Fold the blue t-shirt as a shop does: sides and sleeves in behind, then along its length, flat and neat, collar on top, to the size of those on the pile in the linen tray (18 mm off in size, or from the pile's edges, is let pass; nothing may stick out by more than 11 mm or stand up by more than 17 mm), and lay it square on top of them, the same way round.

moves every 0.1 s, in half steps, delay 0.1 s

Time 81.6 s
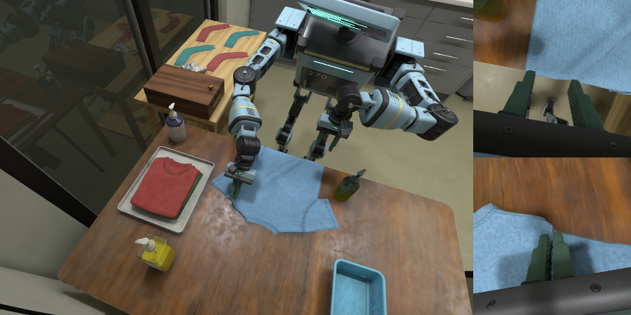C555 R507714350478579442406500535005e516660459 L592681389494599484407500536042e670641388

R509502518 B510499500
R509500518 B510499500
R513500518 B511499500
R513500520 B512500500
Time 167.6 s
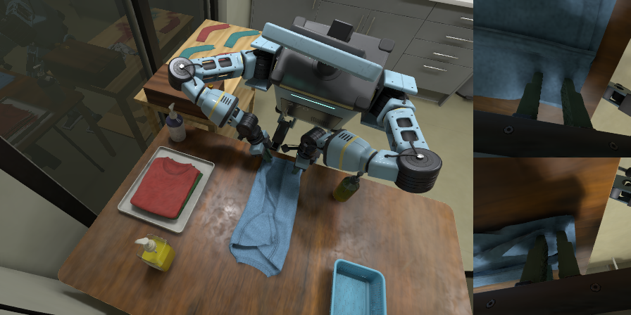C555 R546715398552584483531500595013e455640441 L573718386494600502531500595025e627633335

R499464498 L500468500
R496462495 L500466497
R491464492500500500507e501474512 L502466496501502502506
R485464486 L507466492
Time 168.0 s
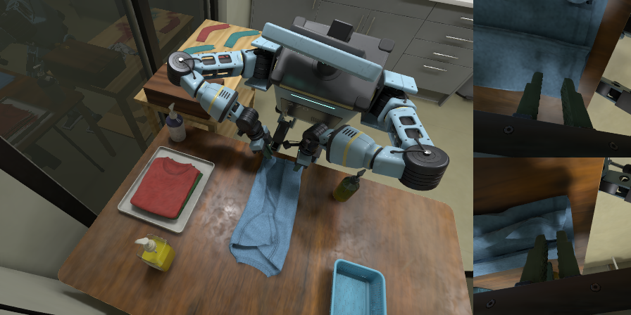C555 R546708397552584483532500595013e454636444 L573711386493600502531500595025e629630336

R480464480500500500510 L509464486500500503508
R477466475 L510466483500500503500
R475470469500500500506 L510468480501500502500
R473474467 L512470479501500502500e538480501
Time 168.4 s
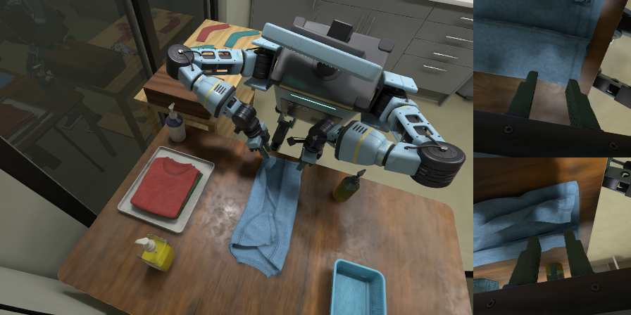C555 R542700393552584483532500595030e454631447 L575704383491600503532500595036e636626336

R472478469 L513474478
R474484472 L513480480
R479490475 L511484484501500502500
R488494487 L506490491
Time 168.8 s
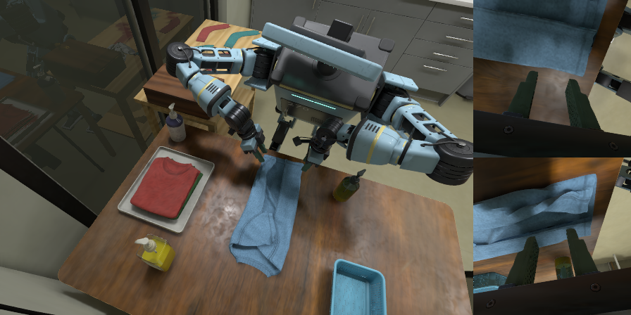C555 R536695386552584483532500595036e453631449 L577698379491600503532500595036e644622336

hold
R499500498
hold
hold
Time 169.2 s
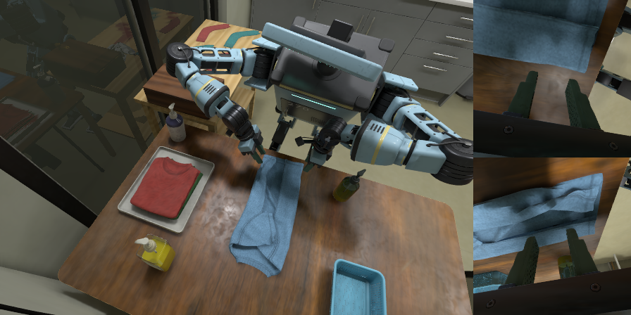C555 R534694384552584482532500595036e453631449 L578696378490599504532500595036e647622336

R503500500
R506498498500500497500e504492495
R508494494501500494500
R513490490498500491500
